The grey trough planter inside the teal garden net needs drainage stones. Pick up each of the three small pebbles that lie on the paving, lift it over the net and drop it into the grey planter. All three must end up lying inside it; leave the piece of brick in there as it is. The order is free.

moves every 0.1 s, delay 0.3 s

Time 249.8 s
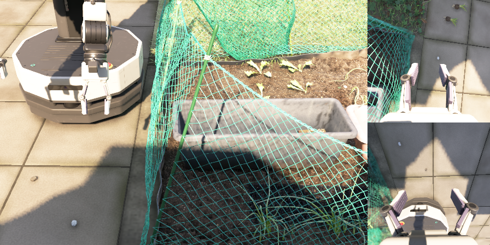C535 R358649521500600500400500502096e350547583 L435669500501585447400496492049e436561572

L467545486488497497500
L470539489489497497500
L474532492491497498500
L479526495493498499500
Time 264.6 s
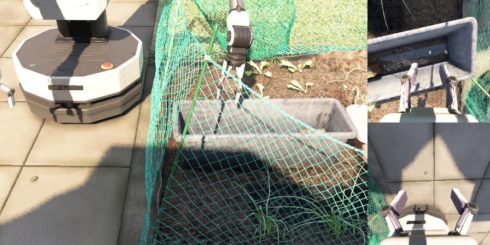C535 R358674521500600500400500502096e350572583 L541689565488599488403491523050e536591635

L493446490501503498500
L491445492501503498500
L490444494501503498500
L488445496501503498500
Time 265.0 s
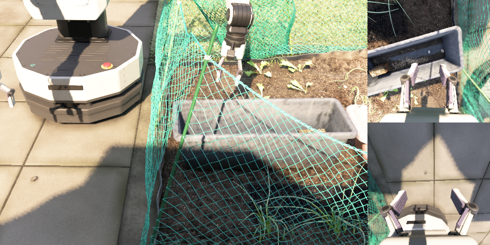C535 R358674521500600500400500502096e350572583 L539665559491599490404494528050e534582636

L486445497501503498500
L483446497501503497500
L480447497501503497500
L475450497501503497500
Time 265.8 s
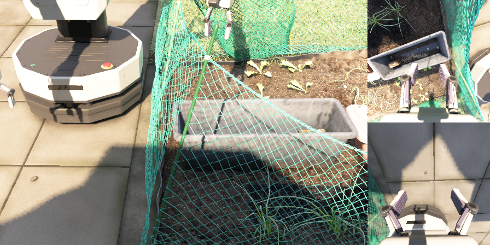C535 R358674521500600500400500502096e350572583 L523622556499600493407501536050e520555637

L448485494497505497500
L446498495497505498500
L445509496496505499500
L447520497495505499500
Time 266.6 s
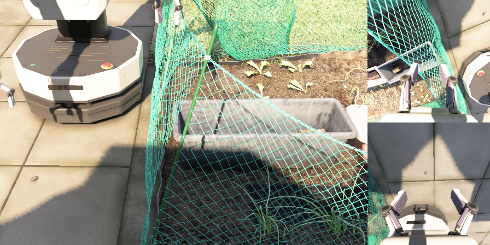C535 R358674521500600500400500502096e350572583 L485619552506599485412512546050e490532631

L464546495495504502500
L467548494495504503500
L468549493495504503500
L470548493495505503500
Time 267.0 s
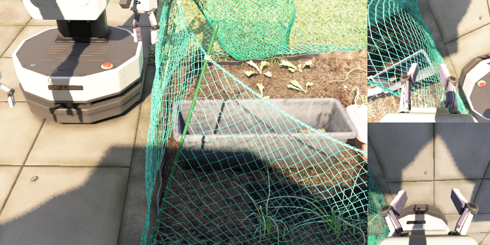C535 R358674521500600500400500502096e350572583 L470636550505598479414515549050e476531620

L470550493495505503500
L470550494495505503500
L470550494496505504500
L469549494496505504500
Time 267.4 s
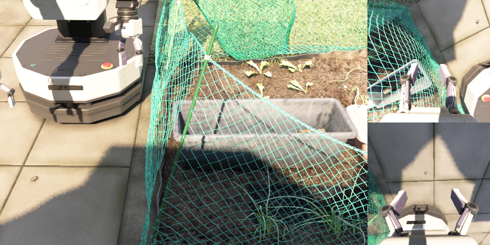C535 R358674521500600500400500502096e350572583 L457655547501596473417516553050e463538605

L469548494496505505500
L468547495496505505500
L466547495497505505500
L465546495497506505500
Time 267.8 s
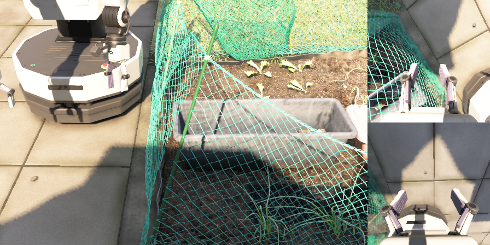C535 R358674521500600500400500502096e350572583 L445675544495595468420515558050e449550590

L464545495497506506500
L463544495497505506500
L462544496497505506500
L461544497497505506500
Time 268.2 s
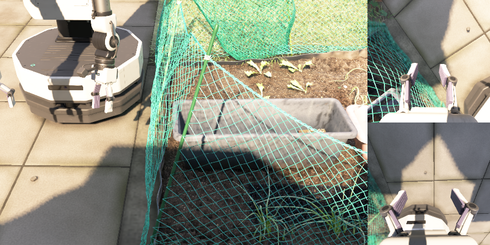C535 R358674521500600500400500502096e350572583 L431693542487593465424513563050e435567580

L461542497498505506500
L460542498498506507500
L459541498498506507500
L459541499498505507500
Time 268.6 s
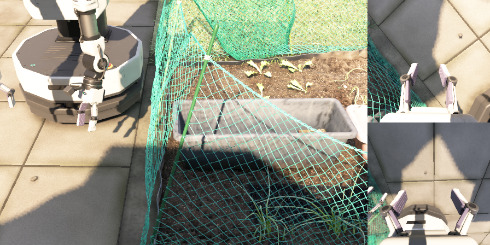C535 R358674521500600500400500502096e350572583 L416710541478591464427510568050e424584575

L458541499497505507500
L459540500497505507500
L458540500497505507500
L459538501497504507500
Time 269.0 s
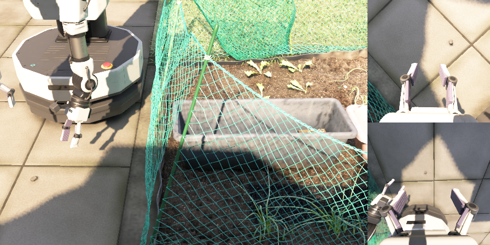C535 R358674521500600500400500502096e350572583 L397729540466587464432505574050e417602574

L461537502497504507500
L465532502497504506500
L470527503498503505500
L477521503498502504500
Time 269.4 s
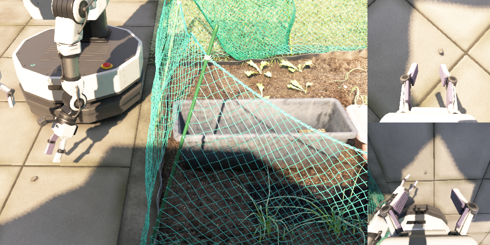C535 R358674521500600500400500502096e350572583 L380744540457582463437501577050e412621576

L484515502498502503500
L491508501
hold
L500501500
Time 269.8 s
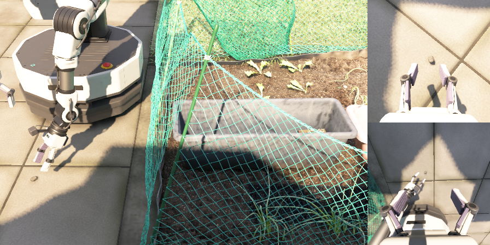C535 R358674521500600500400500502096e350572583 L372751541452579463439500580050e411632579

hold
hold
hold
L495507497
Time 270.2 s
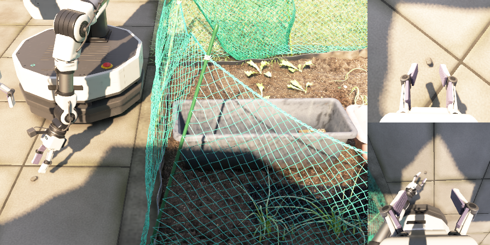C535 R358674521500600500400500502096e350572583 L371752541451579463439500580050e411634579

L490514493500500501500
L487518492
L489516492
L491514493
L494510495
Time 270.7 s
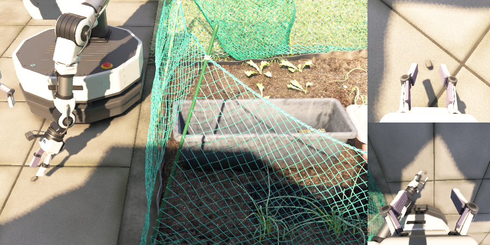C535 R358674521500600500400500502096e350572583 L368756539451579463440500580050e411640581

L497506497499499500500
L498503498
L499502499
hold
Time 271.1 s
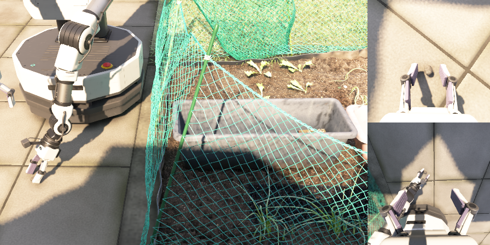C535 R358674521500600500400500502096e350572583 L365761537451579462439500579050e412647583

hold
L500500500500500500460
L500500500500500500460
L500500500500500500460
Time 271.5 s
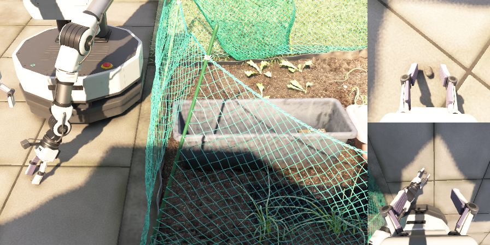C535 R358674521500600500400500502096e350572583 L365761536451578462439500579050e412647583

L500501500500500500469
hold
hold
hold
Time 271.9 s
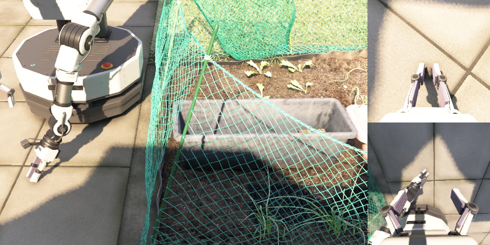C535 R358674521500600500400500502096e350572583 L365761536451579462439500579018e412647583

hold
L506496499500500499500
L514490498501499498500
L523482497502498497500
L530475498503497496500
L536468498503497495500
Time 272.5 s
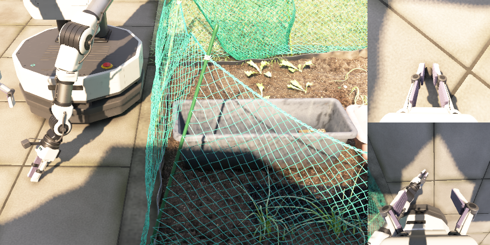C535 R358674521500600500400500502096e350572583 L367759536452579462439501579017e412644582

L540464498503497494500
L543462499504496493500
L543462501503496493500
L543461502503496494500
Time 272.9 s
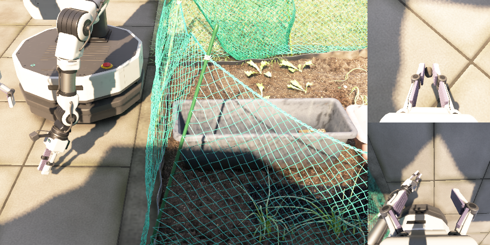C535 R358674521500600500400500502096e350572583 L384745535460584463435502576017e414627576

L543461503503496494500
L543459503502495494500
L542460504502495494500
L542459505502495494500
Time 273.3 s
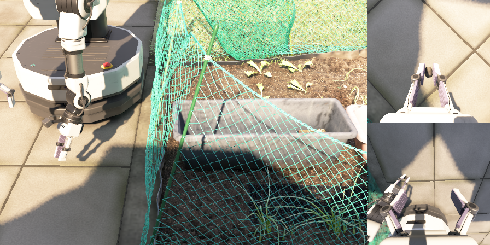C535 R358674521500600500400500502096e350572583 L399731535468588464431505572017e419607573

L541459505502496494500
L540459506502496494500
L540458507502495494500
L540457508502495494500
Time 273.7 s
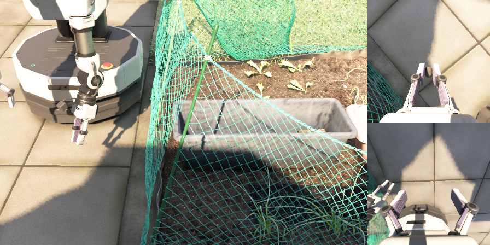C535 R358674521500600500400500502096e350572583 L418712537479591464427509567017e426588574

L538456508502495495500
L537455508503495495500
L536455508503495495500
L535454508503495495500
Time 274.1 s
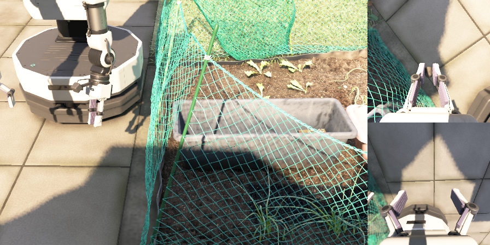C535 R358674521500600500400500502096e350572583 L432696540486593465424512563017e437570578

L532455508503495496500
L525463506502496497500
L517473505502498498500
L514479504502498498500
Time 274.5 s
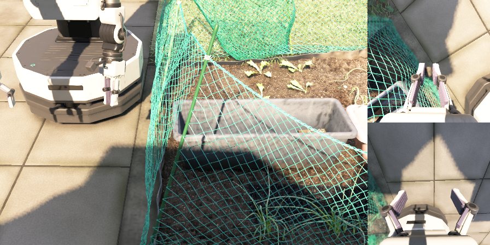C535 R358674521500600500400500502096e350572583 L447676543494595468420514558017e451553588

L513480504501498498500
L515477504502498498500
L521466506502497498500
L526456508503496498500
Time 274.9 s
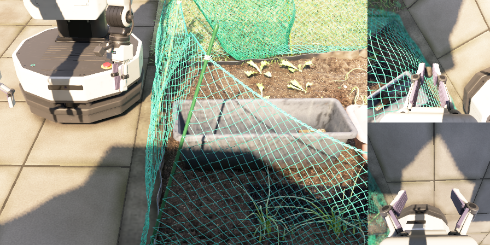C535 R358674521500600500400500502096e350572583 L452668545496595470419515556017e458545595

L529451510504496498500
L530451510505496498500
L531452510505496498500
L532453509505496499500
